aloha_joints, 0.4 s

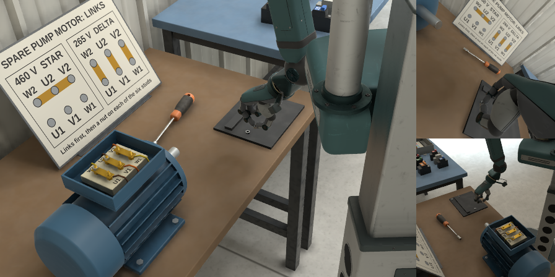R joints -48 64 133 -54 0, 294 286 57, 1 0 -100, 66 75 1, 0, tips 18 35 106, 19 55 108, 7 45 64. Torso joints 774. Base. Camera -720 336 868, 77 5 -64, 1 -100 -6
[-0.844, 1.109, 2.325, -0.946, -0.004, 0.00, 0.018, 0.035, 0.106, 0.019, 0.055, 0.108, 0.007, 0.045, 0.064, 0.774, 0.000, 0.000, 0.000]

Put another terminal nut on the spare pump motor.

[-1.007, 0.868, 2.394, -0.768, 0.002, 0.00, 0.018, 0.039, 0.104, 0.020, 0.051, 0.107, 0.007, 0.045, 0.064, 0.774, 0.000, 0.000, 0.000]
